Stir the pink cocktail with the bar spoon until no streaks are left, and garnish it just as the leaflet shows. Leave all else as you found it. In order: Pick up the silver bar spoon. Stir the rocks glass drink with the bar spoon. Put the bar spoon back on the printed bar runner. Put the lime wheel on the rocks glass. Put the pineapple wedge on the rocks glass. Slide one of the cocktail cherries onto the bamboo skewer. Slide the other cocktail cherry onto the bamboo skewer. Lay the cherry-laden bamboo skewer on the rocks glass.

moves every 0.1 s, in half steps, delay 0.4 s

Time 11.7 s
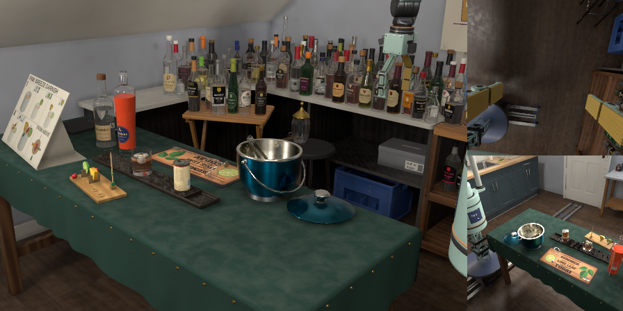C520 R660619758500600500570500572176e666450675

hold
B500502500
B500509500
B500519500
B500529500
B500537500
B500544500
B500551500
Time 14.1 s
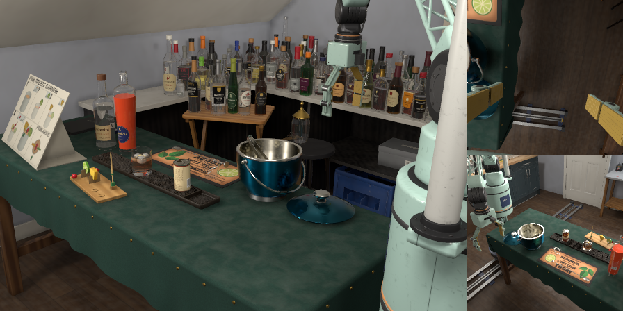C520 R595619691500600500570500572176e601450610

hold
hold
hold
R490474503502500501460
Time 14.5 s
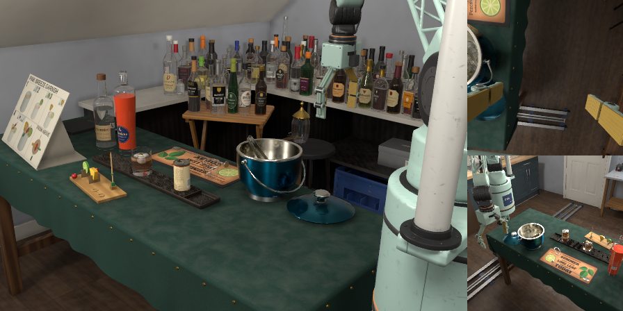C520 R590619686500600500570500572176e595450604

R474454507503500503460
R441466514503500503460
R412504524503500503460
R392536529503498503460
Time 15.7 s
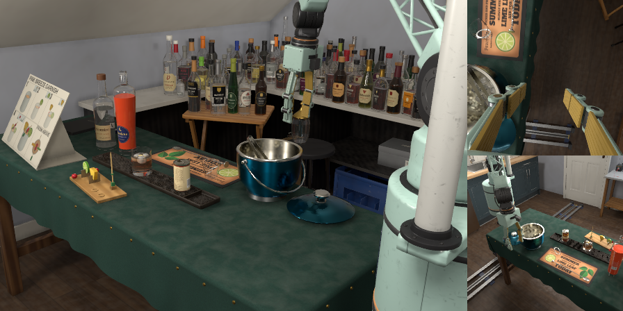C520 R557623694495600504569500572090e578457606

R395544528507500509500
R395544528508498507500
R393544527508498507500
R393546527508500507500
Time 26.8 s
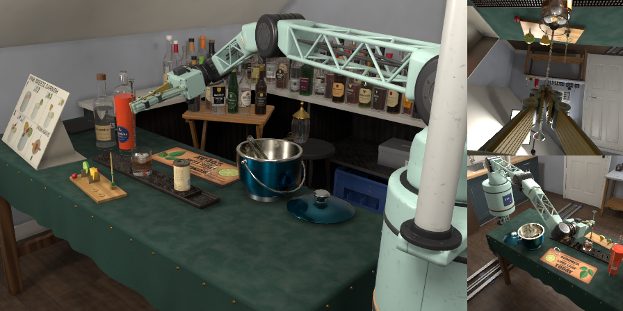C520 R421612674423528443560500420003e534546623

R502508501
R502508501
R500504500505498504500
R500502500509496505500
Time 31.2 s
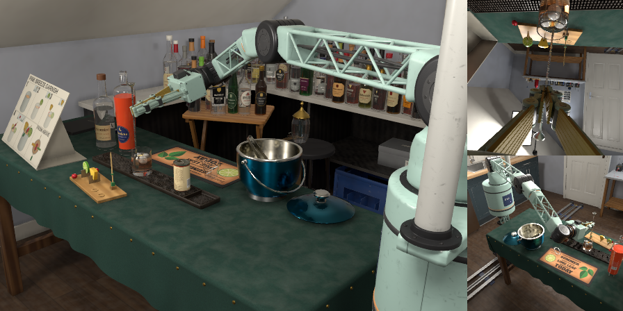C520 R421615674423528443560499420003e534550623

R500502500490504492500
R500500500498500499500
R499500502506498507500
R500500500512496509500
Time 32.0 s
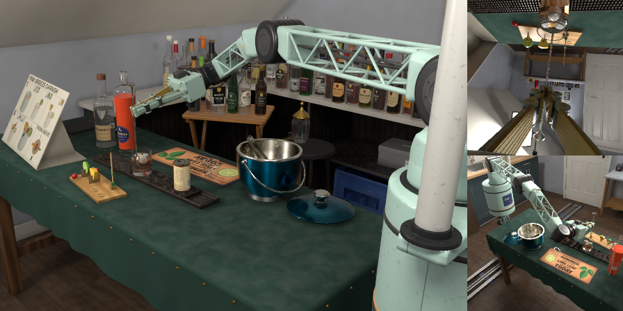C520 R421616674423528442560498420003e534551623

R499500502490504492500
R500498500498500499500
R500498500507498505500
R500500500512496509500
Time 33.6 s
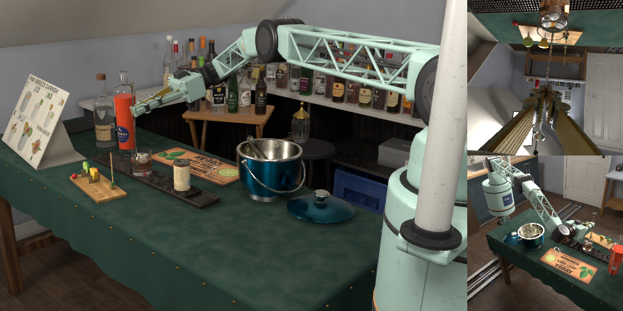C520 R421615674423528443559499419003e534550623

R500500500490504494500
R500500500498500499500
R500498500507498505500
R500500500
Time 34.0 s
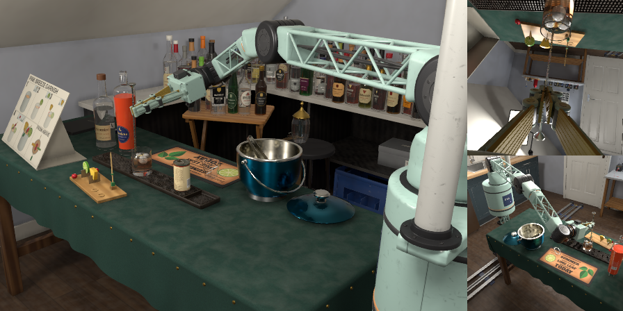C520 R421615674423528442560501420003e534550623

hold
hold
hold
R500500500506498502500
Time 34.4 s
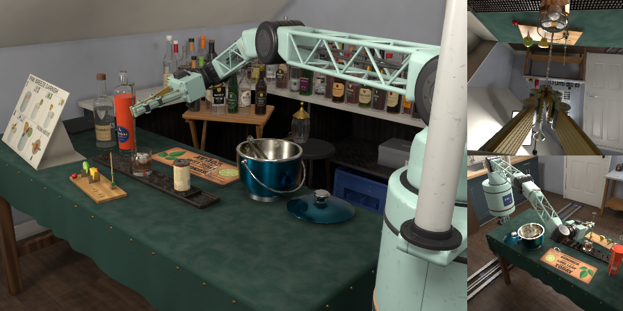C520 R421615674423528443560499420003e534551623

R500500500509496505500
R500500500504498501500
R500500500493502497500
R500500500488506493500
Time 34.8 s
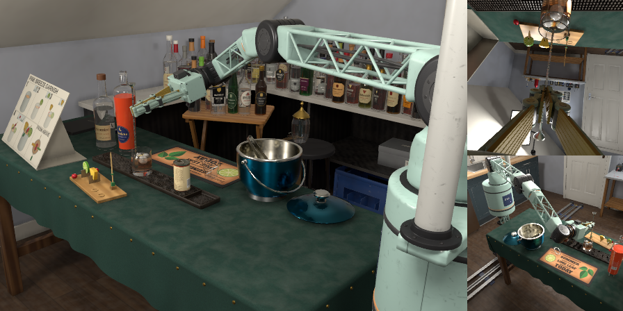C520 R421615674423528443560500420003e534550623

R500500500490506494500
R500498500499500497500
R500500500507496503500
R500502500510496506500
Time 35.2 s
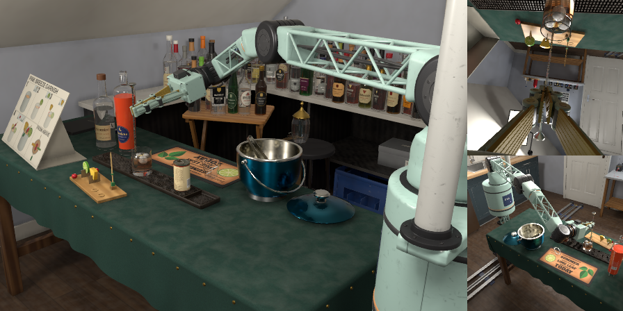C520 R421615674423528442560501420003e534551623

R500500500510496508500
R500500500503500503500
R500500500493502495500
R500498500488504491500
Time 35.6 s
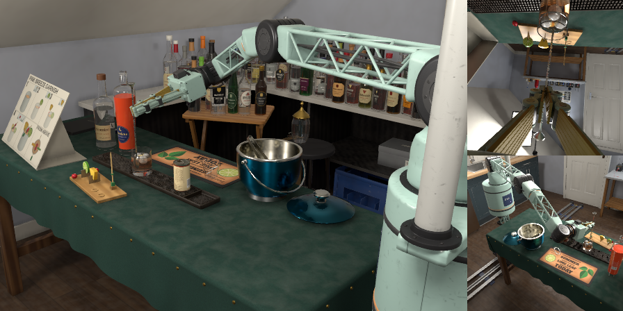C520 R421615674423528443559497419003e534550623

R499500502490504492500
R500500500498500499500
R500500500506498507500
R500500500510496508500
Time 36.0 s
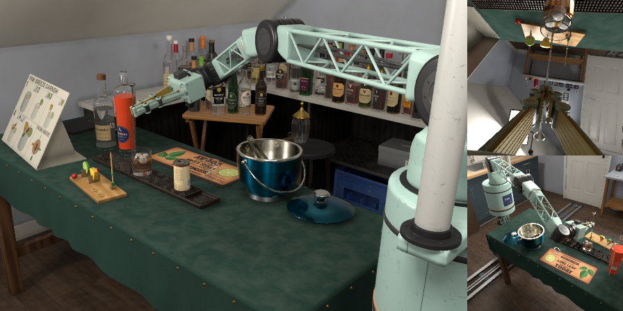C520 R421615674423528443560503420003e534550623

R501498498510496508500
R500500500504500501500
R500500500493502495500
R500500500488504491500
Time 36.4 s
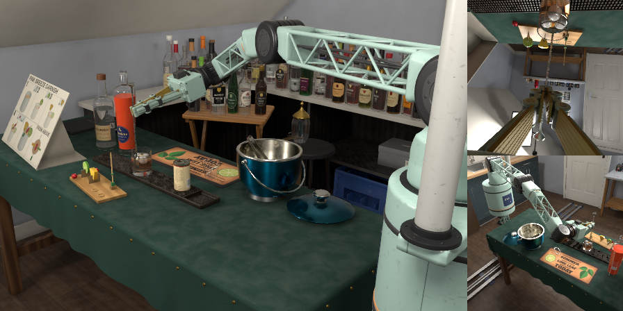C520 R421615674423528442560499420003e534551623

R500500500490504492500
R500498500498500499500
R500500500507498505500
R500502500510496508500
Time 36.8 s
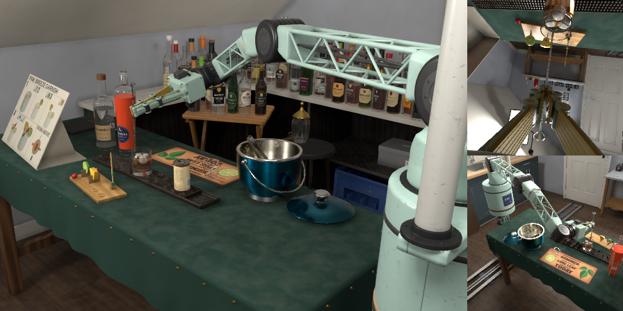C520 R421615674423528443560501420003e534550623

R500500500510496508500
R499500502504500501500
R500500500493502495500
R501498498488504491500
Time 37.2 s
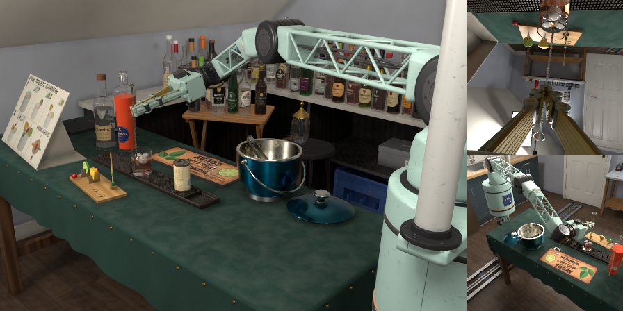C520 R421615674423528442560499420003e534550623

R500500500490504492500
R500498500498500499500
R499500502507498505500
R500502500510496508500
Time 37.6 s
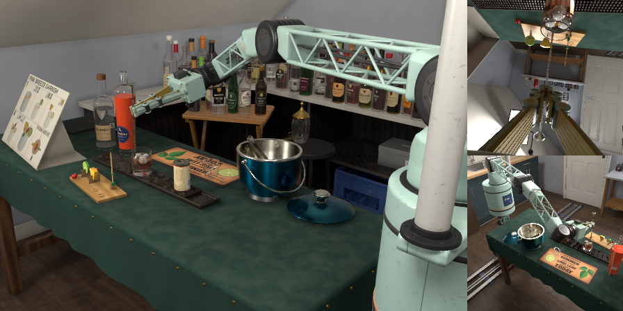C520 R421615674423528443560501420003e534550623

R501500498510496508500
R500500500503500503500
R500500500493502495500
R500498500488504491500
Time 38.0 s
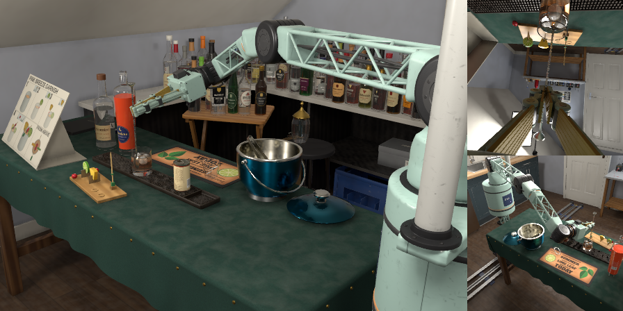C520 R421615674423528442560498420003e534550623

R500500500490504492500
R500500500498500499500
R500500500507498505500
R500502500510496508500
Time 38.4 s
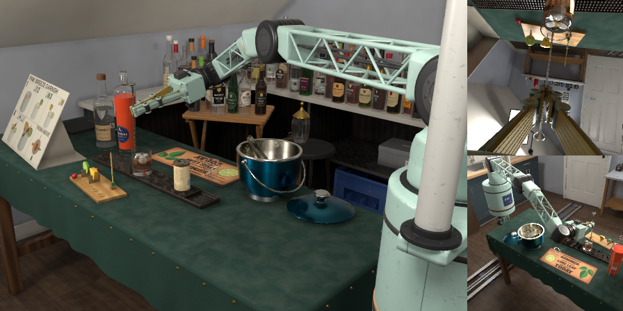C520 R421615674423528443560501420003e534550623

R500498500510496508500
R499500502504500501500
R500500500493502495500
R501498498488504491500
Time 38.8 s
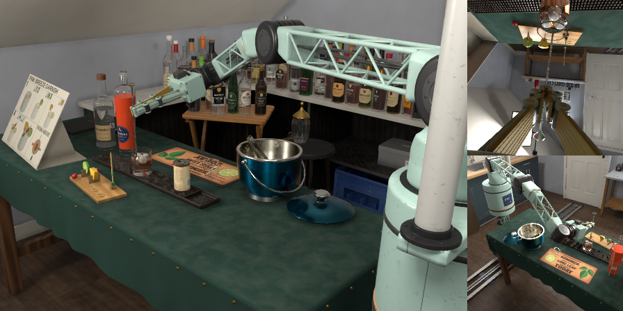C520 R421616674423528442560499420003e534550623

R500500500490504492500
R500498500498500499500
R500500500507498505500
R500502500
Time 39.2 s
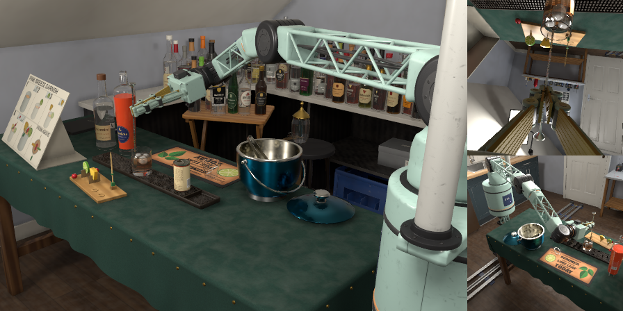C520 R421615674423528443560501420003e534551623

hold
hold
hold
R500500500502500501500
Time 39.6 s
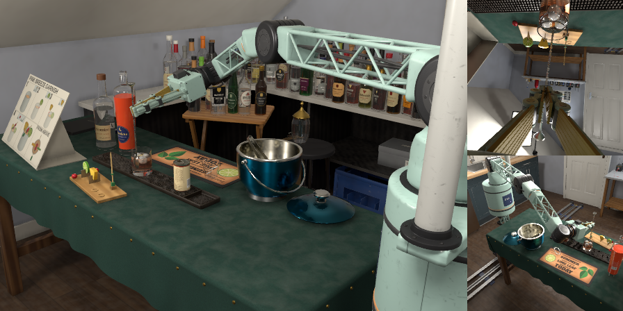C520 R421615674423528442560499420003e534550623

R500500500505498504500
R500500500509496505500
R500500500502500501500
R500500500493502495500
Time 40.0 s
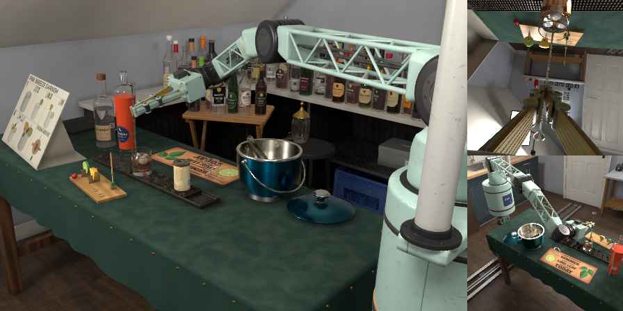C520 R421615674423528443560500420003e534550623

R500500500488504493500
R500502500490504494500
R500498500498502499500
R500498500507498505500
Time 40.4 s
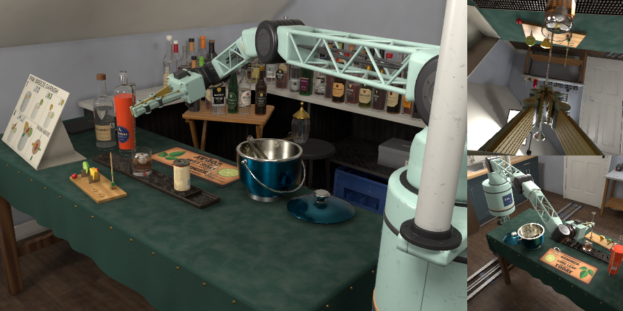C520 R421615674423528443561503421003e534550623

R500500500510496506500
R500502500510496506500
R500500500504498501500
R500500500493502495500
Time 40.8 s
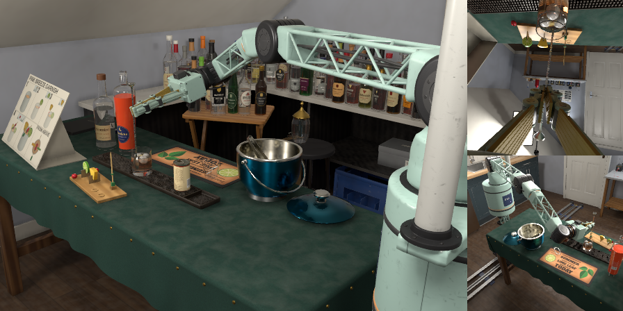C520 R421615674423528443559496419003e534550623

R500500500488504493500
R500500500490504494500
R500500500498502499500
R500498500507498505500
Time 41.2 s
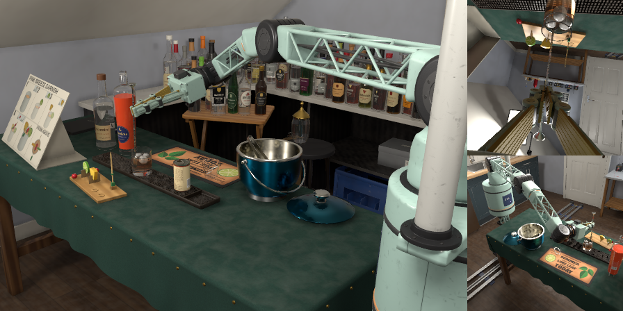C520 R421615674423528443561504421003e534550623

R500498500512496507500
R500500500510496506500
R500500500502498501500
R500502500493502495500
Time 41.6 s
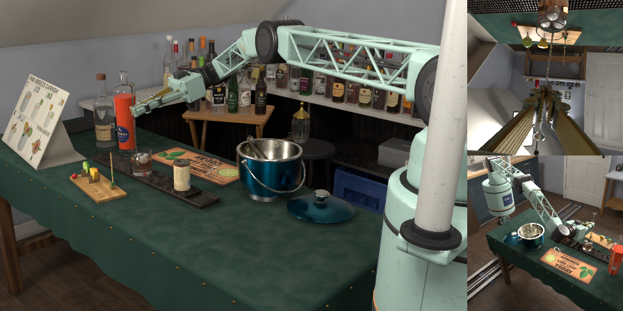C520 R421615674423528443559497419003e534550623

R500500500488504493500
R500498500490504494500
R500500500498502499500
R500500500507498505500
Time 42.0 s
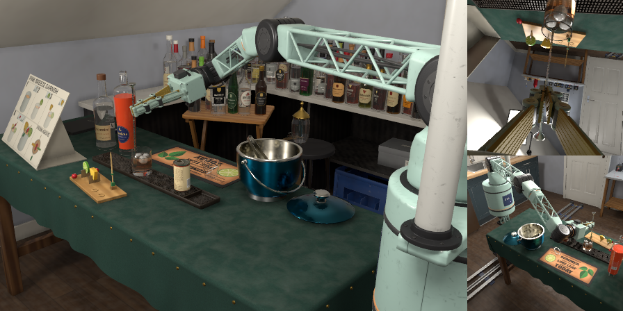C520 R421615674423529443561503421003e534550623

R500500500510496508500
R500502500510496506500
R500500500501498503500
R500498500493502495500
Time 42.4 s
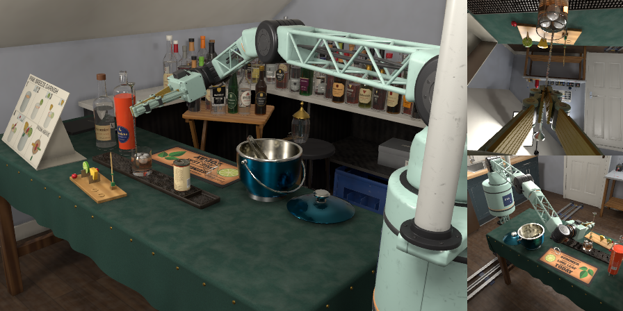C520 R421615674423528443559497419003e534550623

R500500500488504491500
R501498498490504494500
R500500500498502499500
R500500500507498505500
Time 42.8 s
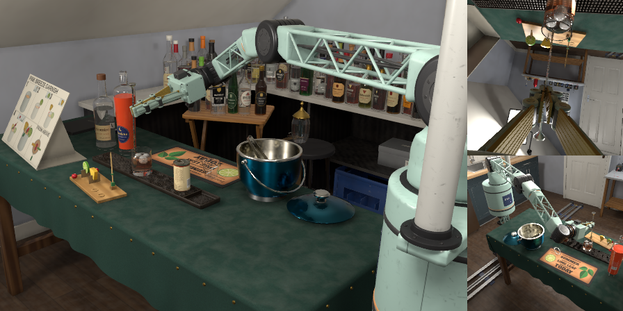C520 R421615674423528442561503421003e534551623

R500500500512496507500
R499500502510496506500
R500500500502498501500
R500500500493502495500
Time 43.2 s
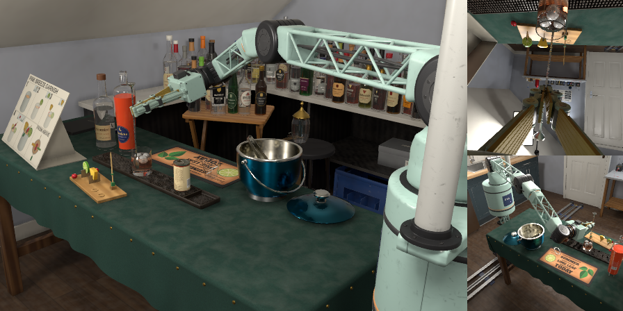C520 R421615674423528443559496419003e534550623

R500500500488504493500
R500500500490504494500
R500500500498502499500
R500498500507498505500
